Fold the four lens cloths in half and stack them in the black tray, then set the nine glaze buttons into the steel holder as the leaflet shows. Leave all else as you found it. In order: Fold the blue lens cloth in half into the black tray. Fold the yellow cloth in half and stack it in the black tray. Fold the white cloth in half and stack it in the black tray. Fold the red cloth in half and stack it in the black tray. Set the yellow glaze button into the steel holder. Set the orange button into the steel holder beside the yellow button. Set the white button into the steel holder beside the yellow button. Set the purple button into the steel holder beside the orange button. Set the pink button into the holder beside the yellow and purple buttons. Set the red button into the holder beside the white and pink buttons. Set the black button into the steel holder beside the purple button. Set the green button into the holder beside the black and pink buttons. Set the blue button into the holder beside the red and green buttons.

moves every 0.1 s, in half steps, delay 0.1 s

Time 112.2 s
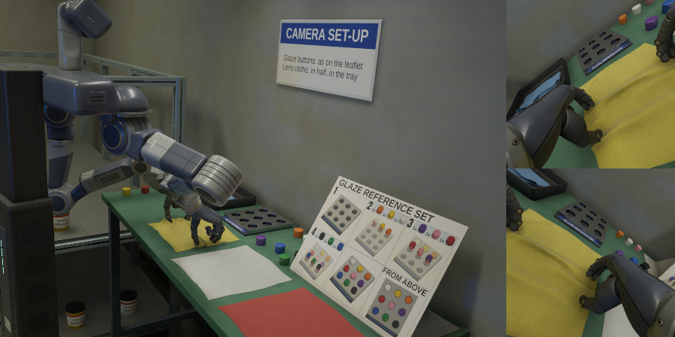C515 R472652599498600508585498552039t515520624i524574625m506574625r490540566l478539560e485578513 L445652641507600495415504448048t515485624i524422625m506422625r490460567l479461560e348637630

R498504500t499499500 Lt500501500
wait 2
Rt500504500i500496500m500495500 Lt500495500i500505500m500505500
hold
R498502500i500496500 Li500505500m500505500
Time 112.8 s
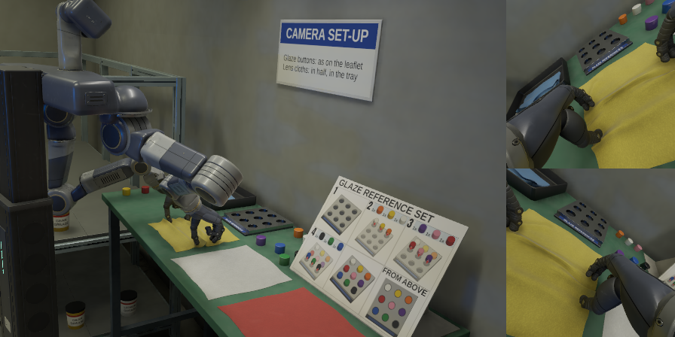C515 R472652599498600508585498552037t515520624i524572625m506573625r490540566l478539560e485578513 L445652641507600495415503448045t515484624i524424625m506424625r490460567l479461560e349637630

Rt500504500i500496500m501500500 L498504500i500505500m500505500
Rt500505500i500496500m500501500 Lt500495500i500505500m500505500
Ri500496500 Li500505500m500505500
Rt500505500i500496500 Lt500499500i500505500m500505500
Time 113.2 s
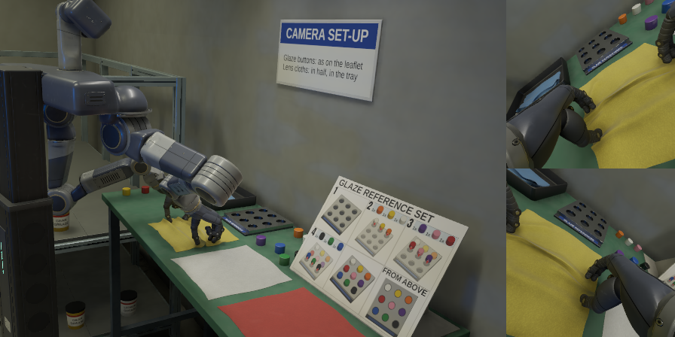C515 R472652599498600508585498552032t515523625i524567625m506573625r490540566l478539560e485578514 L445652641507600495415503448038t515483624i524430625m506430625r490460567l479461560e349637630

Rt500506500i500496500 Li500505500m500505500
Ri500496500 Li500505500m500505500
R500502500500500498500t500502499i500495500 Lt500499500i500506500m500505500
Ri500495500 Lt500499500i500506500m500506500
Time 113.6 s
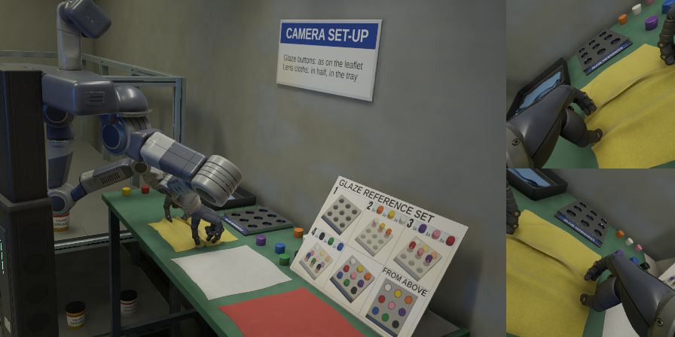C515 R472652599497600508585498552029t515524625i524563625m506573625r490540566l478539560e485578514 L445652641507600495415504448034t515484624i524435626m506436626r490460567l479461560e349637630

Ri500495500 Li500506500m500506500
Rt500501500i500494500 Li500506500m500506500
R500502500i500495500 Li500506500m500506500
Ri500494500 Li500506500m500506500
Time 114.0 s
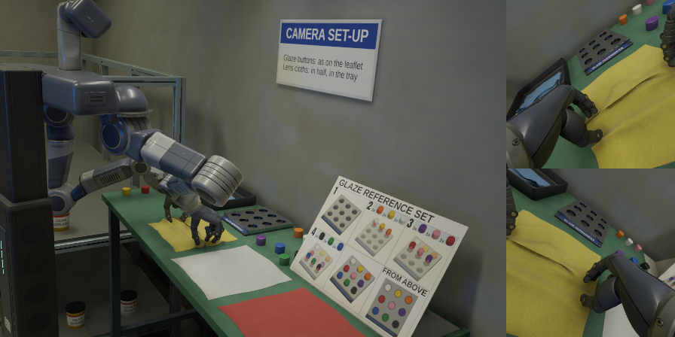C515 R472652599498600508585498552027t515523624i524556626m506573625r490540566l478539560e485578514 L445652641508600495415504448027t515485624i524442626m506443626r490460567l479461560e348637630

Ri500494500 Li500507500m500506500
Ri500494499 Li500507499m500506499
Rt500506499i499496499m500498500 Li500507498m500504499
Rt502524493i497490495m500489496r500500498l501500498 Lt501480497i498507497m499508496r500500498l500500499
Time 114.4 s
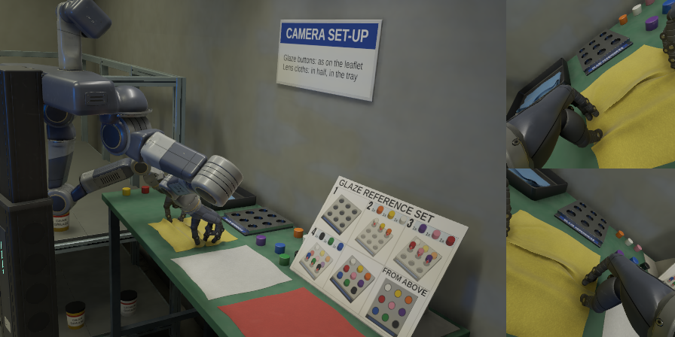C515 R472652599498600508585498552023t515523625i524549625m506573625r490540566l478539560e485578514 L445652641508600495415504448020t515485624i524450625m506449626r490460567l479461560e348637630

Rt504540484i495484491m499481493r500500497l501500497 Lt503463490i495513494m499514492r500500497l500500498
Rt505540480i494482490m499479492 Lt505450480i493518490m498519487r500500497l500500497
Rt506534482i493480490r500500497l501500497 Lt505461481i493517490m498517489r500500497
Rt507531483i493478489m500491497r500500497 Lt505461481m498518489r500500497l501499497
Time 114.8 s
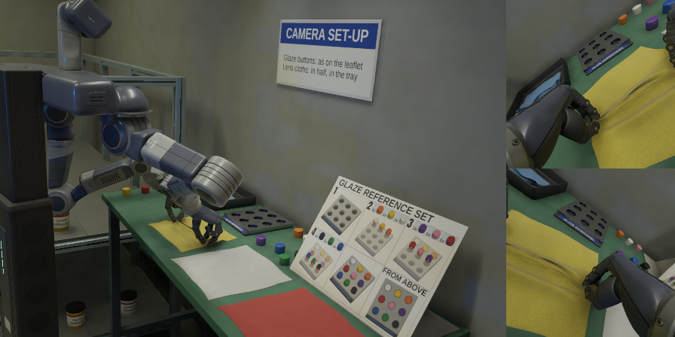C515 R472653599498600508585498552000t512541620i523548625m505556620r490540563l479539557e485579514 L446652641508600495415504448000t516470623i524455624m505456622r490460564l479461557e349637630

Rt508530483i492478488m500491497l500500498 Li492518490r500500497
Rt509531482m500489496r500500497l500500498 Lt505460480r500500497l501499498
Rt509532482m500488495l500500498 Lt505459479r500500497l500500498
Rr500501497l500501498 Lt505458478l500500498
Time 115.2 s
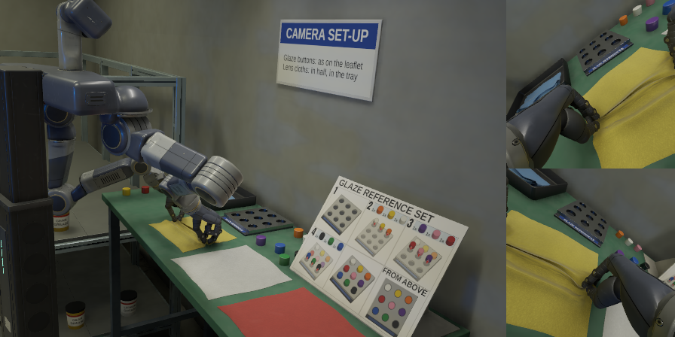C515 R472652599498600508585497552000t512543620i524546624m506557621r491540560l479539554e485579514 L445652641508600495415504448000t516469623i523455624m506456624r490460560l479460554e348637630

Rt509532481m499487494l500501498 Lr500499497l500500498
Rm498486494 Lm497518487l500499498
Rt508532481r499501499l500501499 Lt505458478
Rr499501499 Lr499499499l500499499
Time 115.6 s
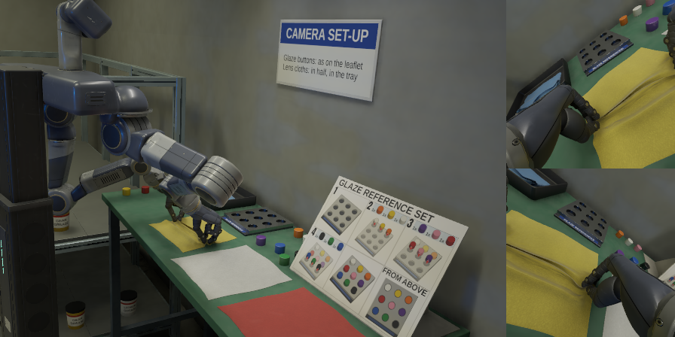C515 R472652599498600508585497552000t511544620i524546624m505557622r491541557l479540552e485579514 L445652641508600495415504448000t516469623i524455624m506456624r490459557l479459552e348637630

Rl500501499 Ll500499499
Rt510532481r500501499l500501499 Lr500498499
Rm502486493
Rr500501499
Rt509532481
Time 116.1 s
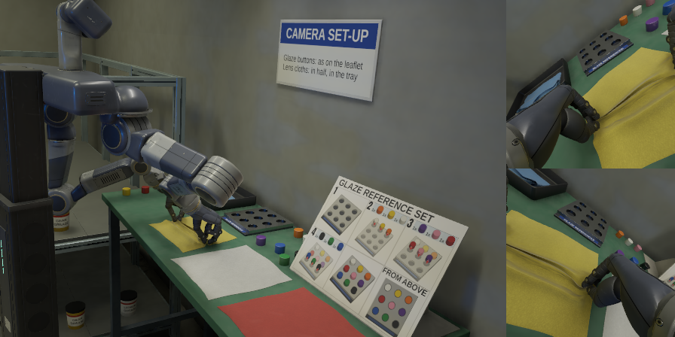C515 R472652599498600508585497552000t512544620i524546624m506557622r490542556l478542551e485579514 L445652641508600495415504448000t516469623i524455624m506456624r490457556l478458551e348637630

hold
Rt508533480
Rm497485492
hold
hold
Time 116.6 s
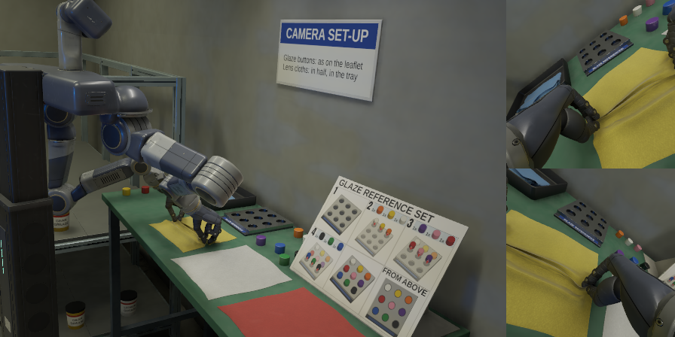C515 R472652599498600508585497552000t511544621i524546624m506557623r490543556l478542551e485579514 L445652641508600495415504448000t516469623i524455624m506456624r490457556l478458551e348637630

hold
R498496498 L496502499
R498490498502500498500 L496498499
R498486500 L496492499
R498484500e503490506 L496486499
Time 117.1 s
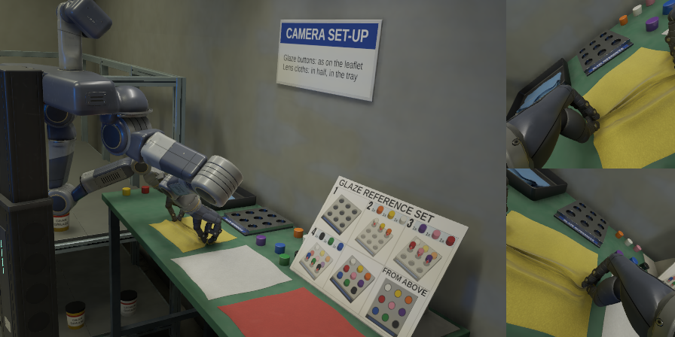C515 R472651599499600509585496552000t511544621i524546624m505557623r490543556l478542551e484578513 L445651641507600495415504448000t516469623i524455624m506456624r490457556l478458551e349637630

R496480501e507484505 L496480499
R496478501 L498476498
R498474500 L498474500
R498472498 L498472500
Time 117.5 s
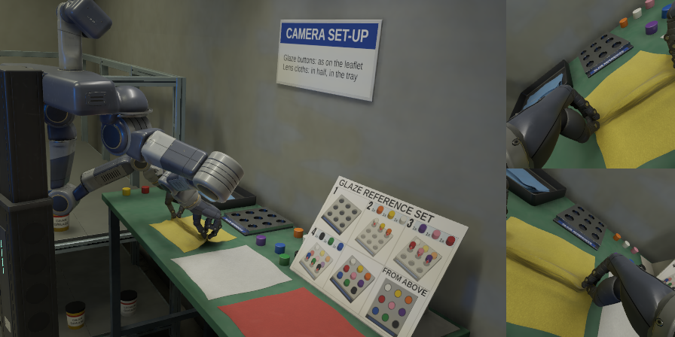C515 R472647599499600509585496552000t511544621i524546624m505557623r490543556l478542551e485575513 L445647641507600495415504448000t516469623i524455624m506456624r490457556l478458551e352637630

R498472498 L496474501
R498474500 L496474499
R496476501 L498476500
R496480501 L498478500
